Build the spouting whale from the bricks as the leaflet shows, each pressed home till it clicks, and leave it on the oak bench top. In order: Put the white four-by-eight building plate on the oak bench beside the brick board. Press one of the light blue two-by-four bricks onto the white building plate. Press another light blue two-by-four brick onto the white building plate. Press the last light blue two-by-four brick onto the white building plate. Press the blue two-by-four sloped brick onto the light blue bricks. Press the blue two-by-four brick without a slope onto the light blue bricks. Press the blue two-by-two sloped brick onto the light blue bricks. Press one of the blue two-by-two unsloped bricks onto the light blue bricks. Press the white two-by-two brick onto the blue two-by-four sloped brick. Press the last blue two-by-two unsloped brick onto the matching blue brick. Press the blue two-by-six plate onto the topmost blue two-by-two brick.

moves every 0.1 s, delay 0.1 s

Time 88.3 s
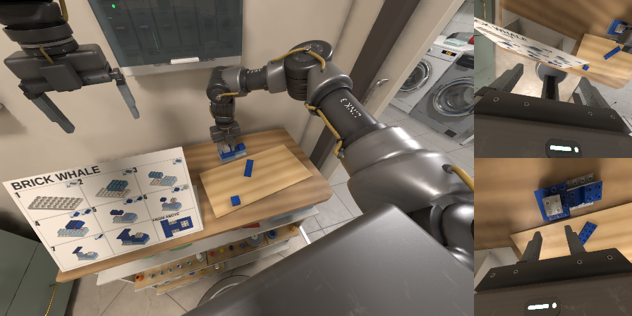C548 R488630374500600501593500537045e541540353 L430553322500600500591500540110e424470251 E476548

R511505443499504500500e517493501
R511506443499504500500e510494500
R511508443499504500500
R511509443499504500500
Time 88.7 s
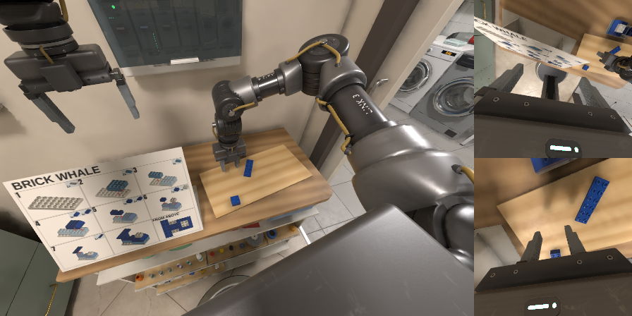C548 R493631351500600501595500532045e548537353 L430553322500600500592500540110e423470251 E476548

R510509447499503500500
R508508454499503500500
R506507464
R504506475500502499500
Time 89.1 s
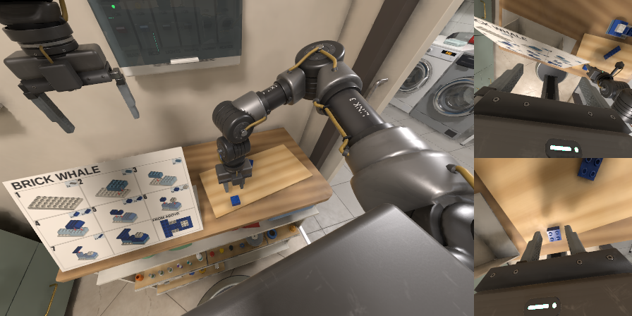C548 R496635330499600500596501527045e547540354 L430553322500600500592500540110e423470251 E476548

R502509487
R501512496e496506501
R501510500
R500505501
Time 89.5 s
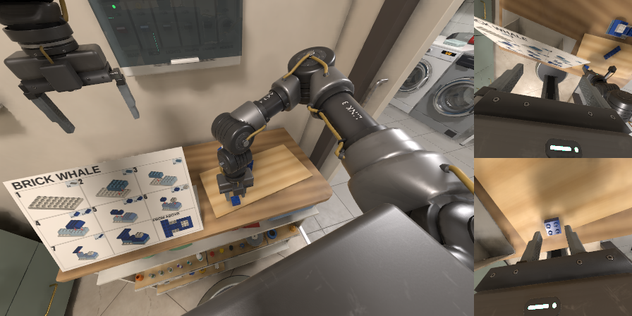C548 R498639326500600500597500526045e544543354 L430553322500600500592500540110e424470251 E476548

R500502500
R500501499
hold
hold
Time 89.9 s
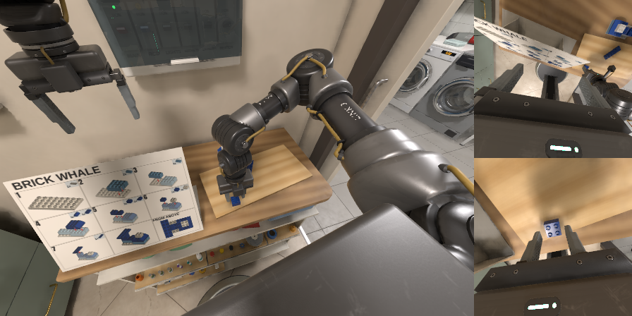C548 R498640326500600500597500526045e543544354 L430553322500600500592500540110e423470251 E476548

hold
R500504500
R500509500
R500512499
R500512499
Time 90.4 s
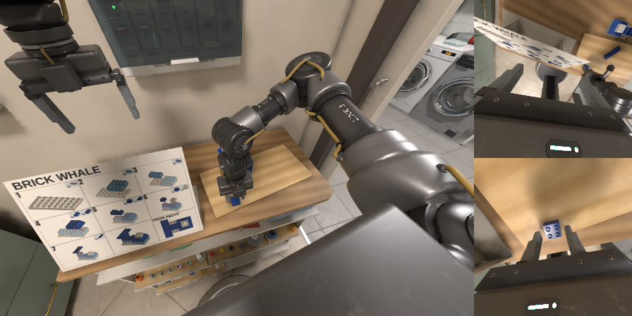C548 R498642326501600500597499526045e543545354 L430553322500600500592500540110e423470251 E476548

R500510500
R500506500
R500503500
hold
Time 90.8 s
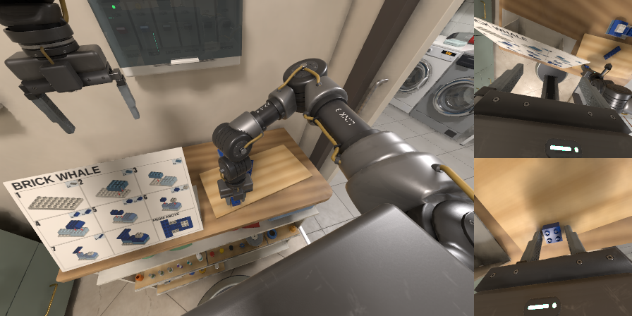C548 R498646325500600500597500526045e543549354 L430553322500600500592500540110e423470251 E476548

R500500500
hold
R500499500500500500474
hold
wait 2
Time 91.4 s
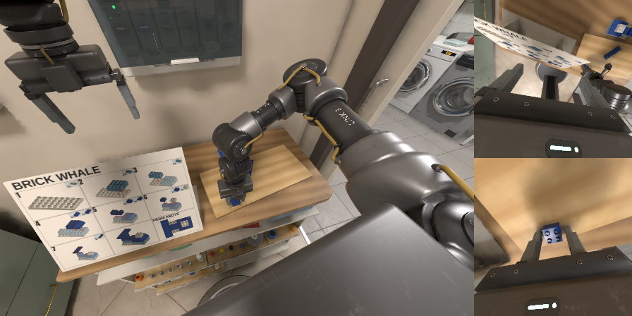C548 R498646325500600500597500526044e543549354 L430553322500600500592500540110e423470251 E476548

hold
hold
R500499500
R500493500
R500486500
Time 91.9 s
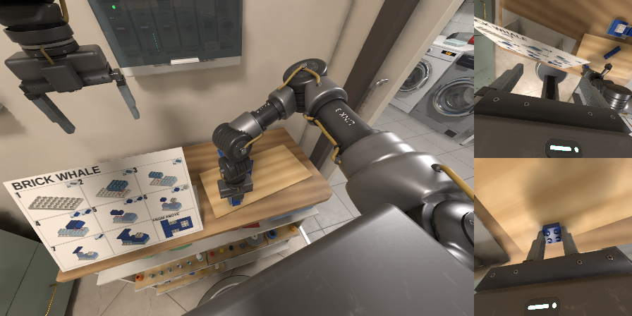C548 R498646326500600500597500526030e543549354 L430553322500600500592500540110e423470251 E476548

R500480500
R500478501
R501483509500499500500
R502491519
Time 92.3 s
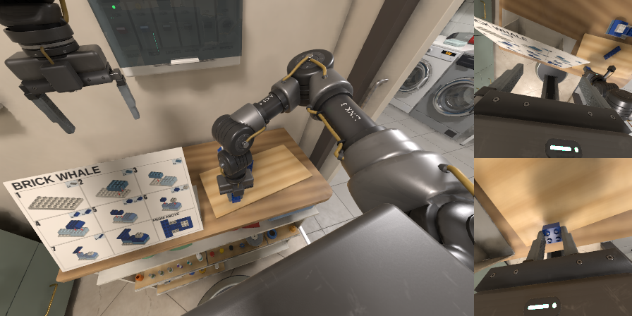C548 R498639326500600500597500526030e544543354 L430553322500600500592500540110e423470251 E476548

R503495533499498500500
R504494546500497500500e523492501
R505493556500497500500e521491500
R506492561501496500500e516491499
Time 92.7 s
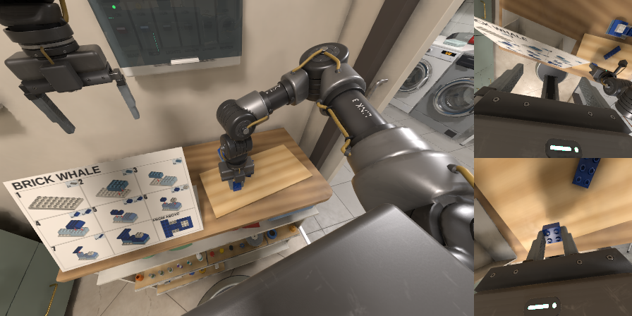C548 R499635338500600500596500529030e551540354 L430553322500600500592500540110e423470251 E476548

R506493563501496500500
R505493564501496500500
R506495564500496500500
R506497563501496500500
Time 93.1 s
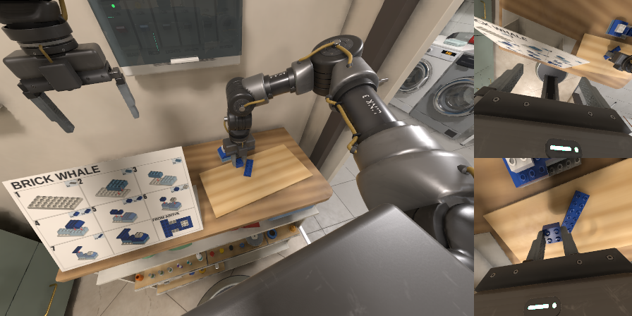C548 R501632364500600500594500534030e556537354 L430553322500600500592500540110e424470251 E476548

R505498558501497500500
R504498552501497500500
R503499539
R502501527501498500500
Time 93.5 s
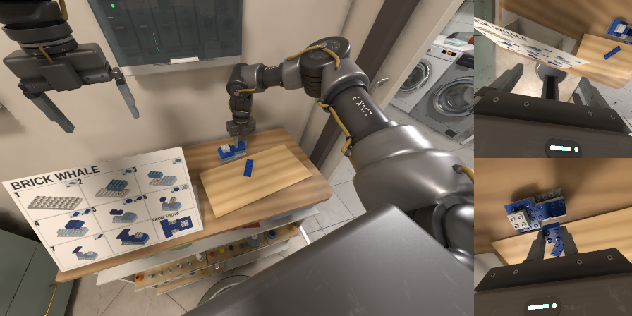C548 R504630388500600499592501539030e549538354 L430553322500600500592500540110e424470251 E476548

R501506514
R500511504
R501511500
R500506500
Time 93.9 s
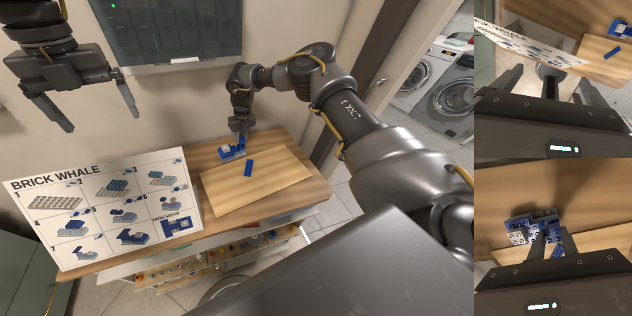C548 R504633396500600500591500541030e545541354 L430553322500600500592500540110e424470251 E476548

hold
hold
R500500499
hold
hold
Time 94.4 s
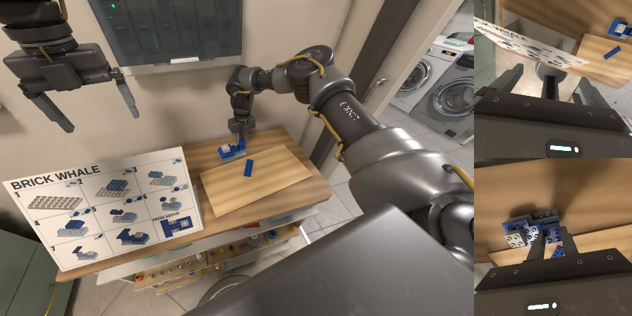C548 R504634396500600500591500540030e545542354 L430553322500600500592500540110e424470251 E476548

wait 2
R500503499
R500505499500501500500
R500505499
hold
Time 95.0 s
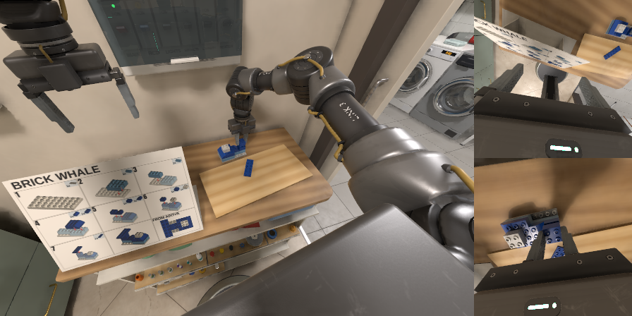C548 R504635395500600500592500540030e545543354 L430553322500600500592500540110e424470251 E476548

R500501499
hold
R500501500
R500502500
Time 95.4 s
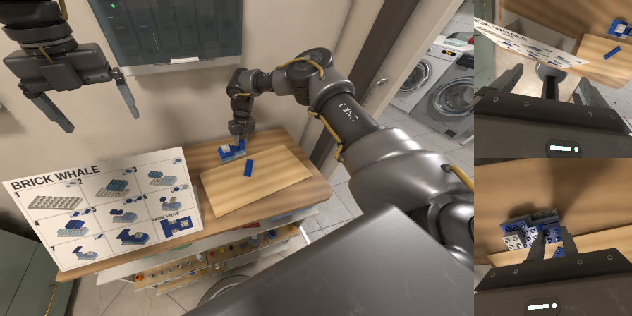C548 R504636395500600500592500540030e545544354 L430553322500600500592500540110e424470251 E476548

R500505500
R500508500
R500509500
R500509500
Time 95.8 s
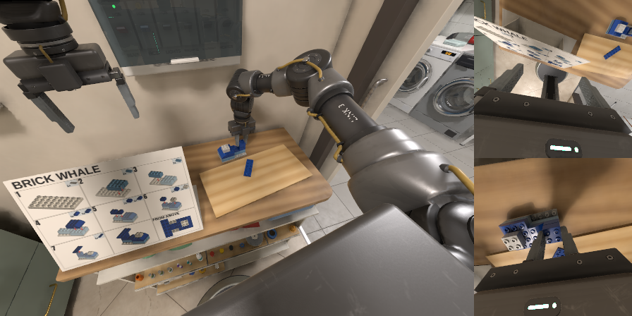C548 R504637396500600500592500540030e544544355 L430553322500600500592500540110e424470252 E476548

hold
hold
R500504500500500500506
R500501500500500500514
R500500500500500500511
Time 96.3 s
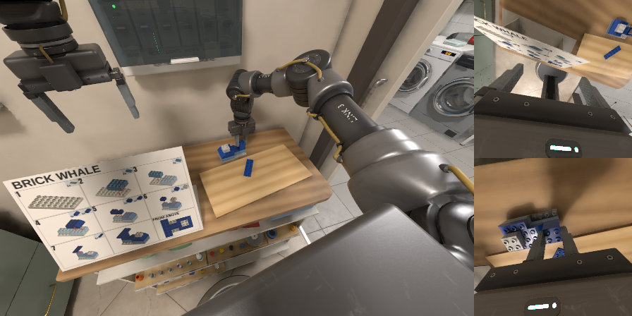C548 R504637396500600500592500540037e544545354 L430553322500600500592500540110e424470251 E476548

R500497500
R500491499
R500485499
R500482500
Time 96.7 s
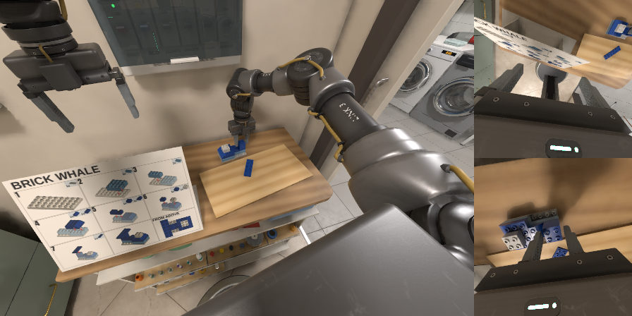C548 R504635395500600500592500540041e545544354 L430553322500600500592500540110e424470251 E476548

R500484499499500500504
R502488492499504500500e507488499
R505493482500510500500
R509496469500519500500
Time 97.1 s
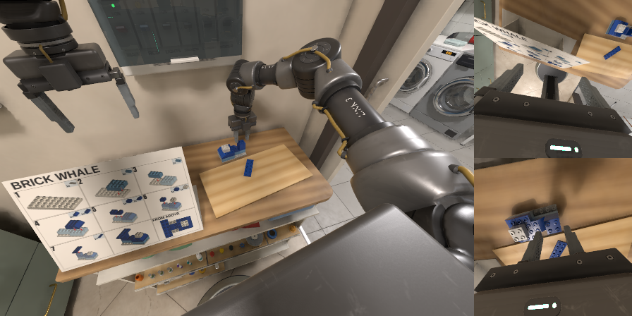C548 R505630393500600500593500536045e547539353 L430553322500600500592500540110e424470251 E476548

R512498458500526500500
R514507452500529500500
R514516452500529500500
R511518462499523500500
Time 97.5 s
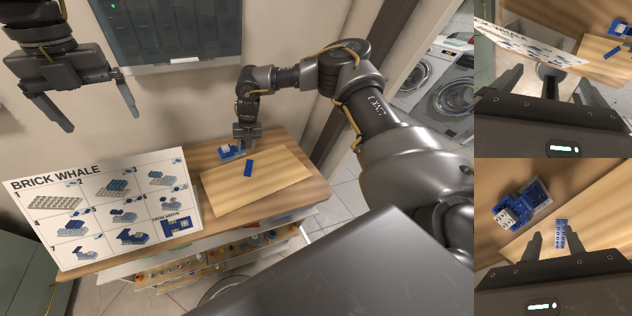C548 R510631376500600501600500500045e560539354 L430553322500600500592500540110e423470251 E476548

R507515475499516500500
R504513487499508500500
R501513495
R500510499e498503501
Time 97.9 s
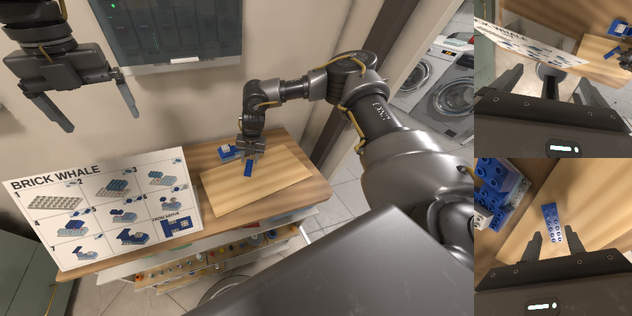C548 R512637367500600500598500481045e567544354 L430553322500600500592500540110e424470251 E476548

R500506500
hold
R500502500
R500500500
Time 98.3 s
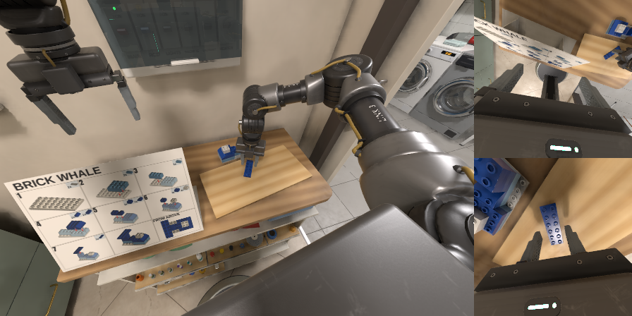C548 R512640367500600500598500481045e567546354 L430554322500600500592500540110e423470252 E476548

hold
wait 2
R500504500
R500509499
R500515499
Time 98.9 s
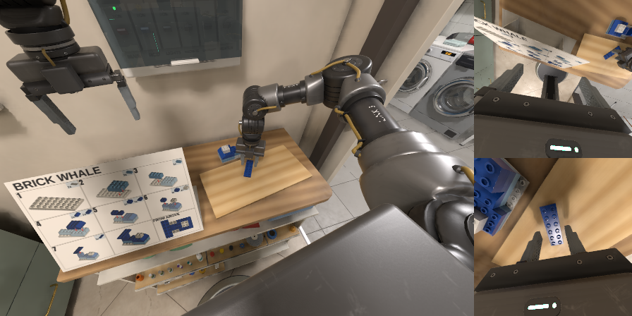C548 R512642367500600500598500481045e566547354 L430554322500600500592500540110e423470252 E476548

R500517500500501500500
R500514500
R500508500
hold
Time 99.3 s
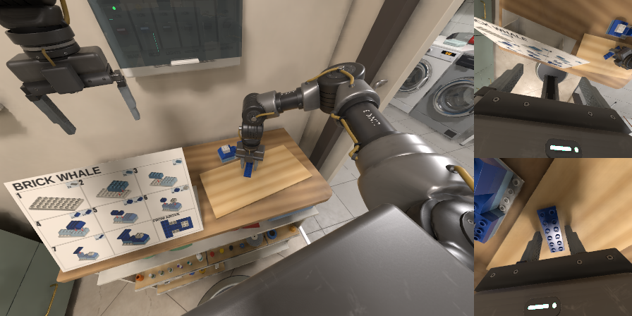C548 R512647367500600500598500480045e566551355 L430554322500600500592500540110e423470251 E476548

hold
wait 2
R500500500500500500474
hold
hold
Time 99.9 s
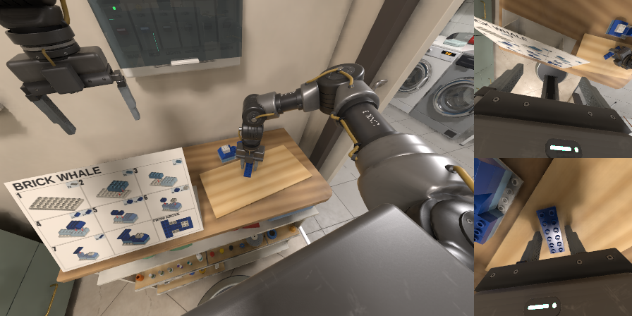C548 R512648367500600500598500480045e566551355 L430554322500600500592500540110e423470251 E476548

hold
hold
hold
R500498500
R500493500
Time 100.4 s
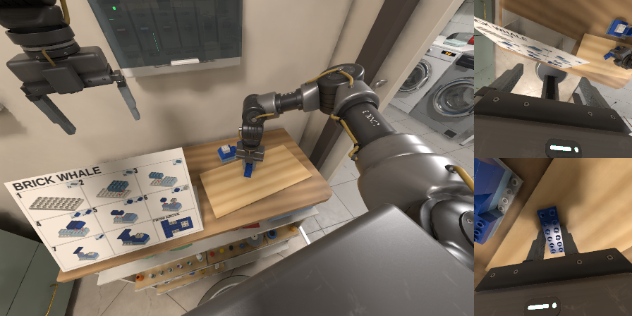C548 R512648367500600500598500480031e566551355 L430554322500600500592500540110e423470251 E476548

R500486500
R500480500
R500476501500499500500
R498474507500495499500
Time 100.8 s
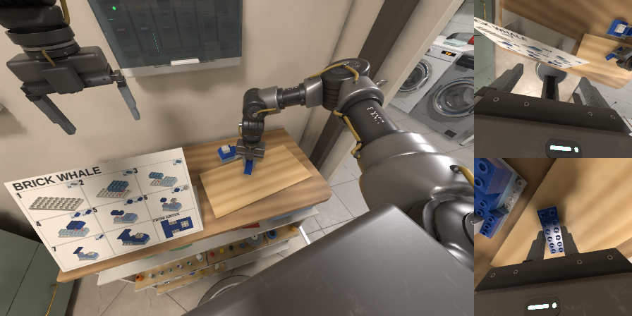C548 R512642367500600500598500480031e566548354 L430554322500600500592500540110e423470251 E476548

R495475517500489499500
R490475531500481500500
R487476543500474500500e475479498
R486483548500471500500
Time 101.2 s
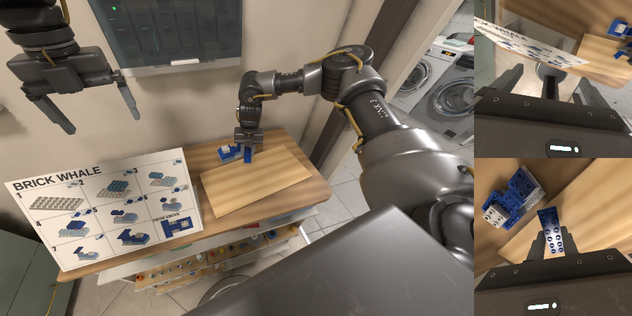C548 R510631376500600500600500500031e564542354 L430554322500600500592500540110e423470252 E476548

R486492547501472500500
R489498538503477500500
R493501526504484500500
R497507513501492500500
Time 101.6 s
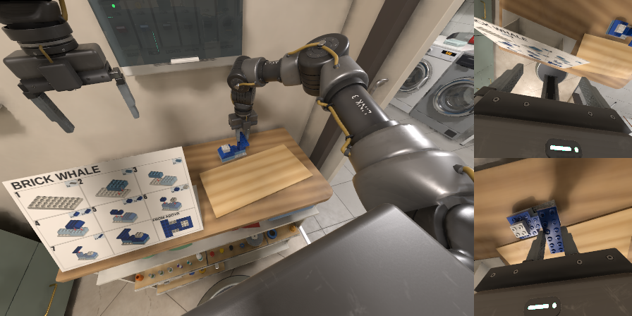C548 R505627393500600501593500536031e549537353 L430553322500600500592500540110e424470251 E476548

R499512504498497500500
R500511500
R500506500
hold
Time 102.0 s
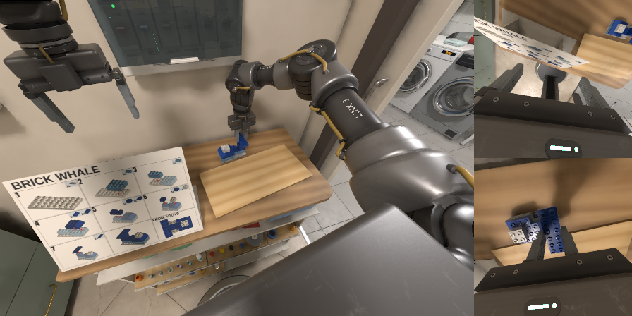C548 R504630396500600500592500540031e545540353 L430553322500600500592500540110e424470251 E476548

hold
hold
hold
hold
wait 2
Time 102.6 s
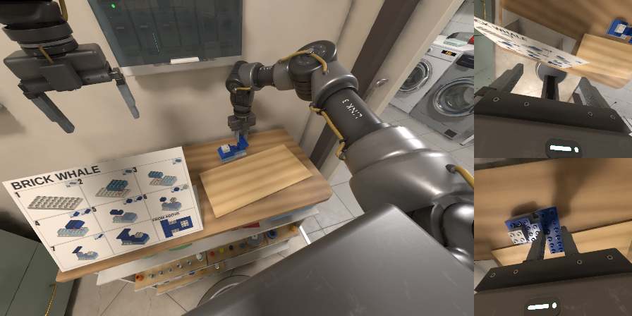C548 R504631396500600500592500540031e545540354 L430553322500600500592500540110e424470251 E476548

R500503499500501500500
R500506499
R500505500
R500502501
hold
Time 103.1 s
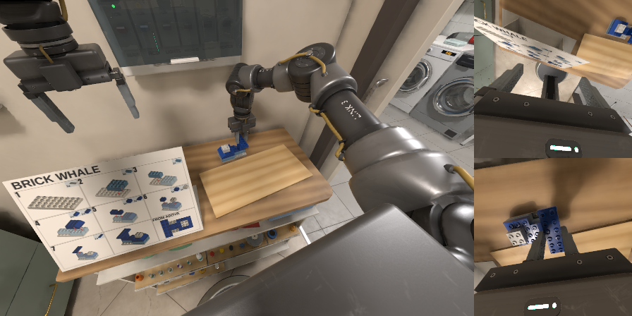C548 R504633395500600500592500539031e545541354 L430553322500600500592500540110e424470251 E476548

R500501499
R500501499
R500502500
R500505500
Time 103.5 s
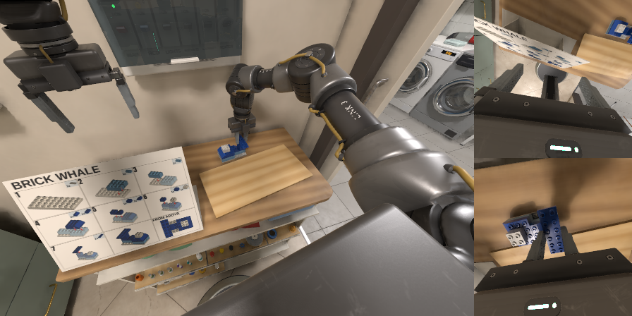C548 R504633395500600500592500539031e545542354 L430553322500600500592500540110e424470251 E476548

R500507500
R500508500
R500510500
hold
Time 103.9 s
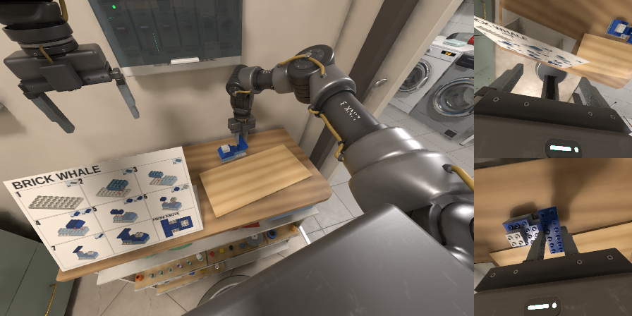C548 R504634396500600501592500539031e545542354 L430553322500600500592500540110e423470252 E476548

hold
R500504500500500500506
R500501500500500500515
R500500500500500499511
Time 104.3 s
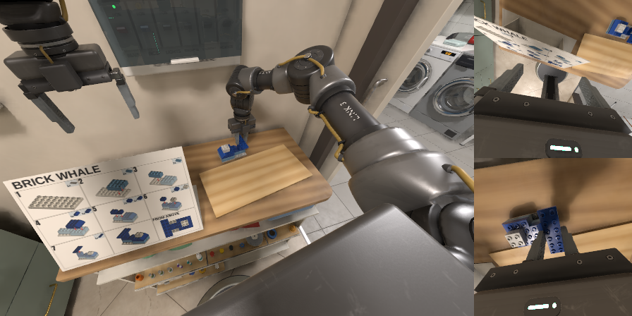C548 R504634396500600500592500539038e545542354 L430553322500600500592500540110e424470252 E476548

R500497500500500500503
R500492498500500500500
R502485496500500500516
R504479490
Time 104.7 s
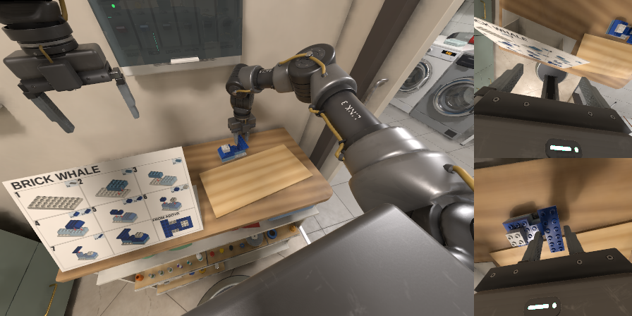C548 R504632395500600500592500539049e545542354 L430553322500600500592500540110e424470251 E476548

R507475483500500500512
R512473473
R515472466500500500504
R517473462e535477494
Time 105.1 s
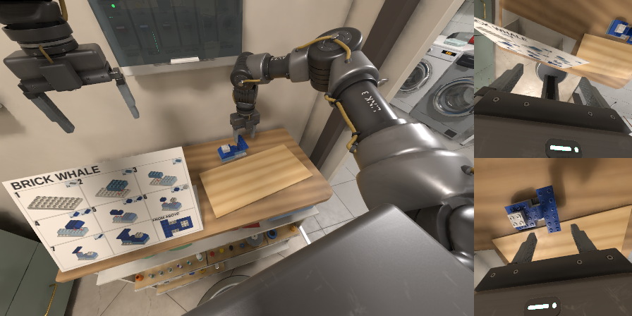C548 R508622387500600501592500539072e554534353 L430553322500600500592500540110e424470251 E476548

R517475461499500500500e531479493
R514480467e525480492
R511486474e517481492
R507492484
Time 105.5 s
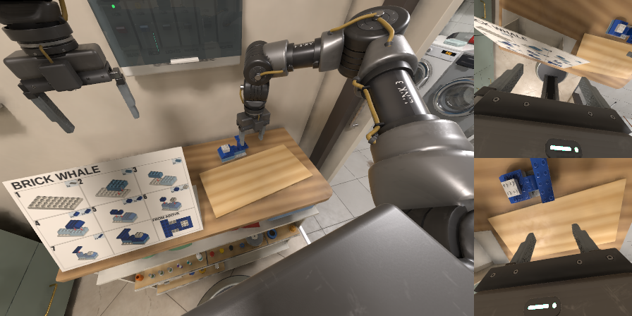C548 R514613373500600501592500539072e567525350 L430553322500600500592500540110e423470251 E476548

R503496491
R501498497
hold
R500500500
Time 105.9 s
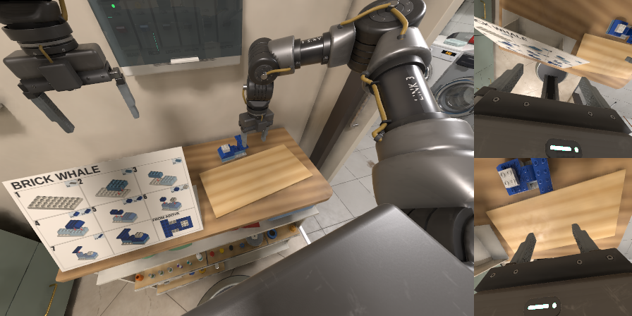C548 R516611369500600500592500539072e570522349 L430553322500600500592500540110e424470251 E476548

hold
hold
hold
hold
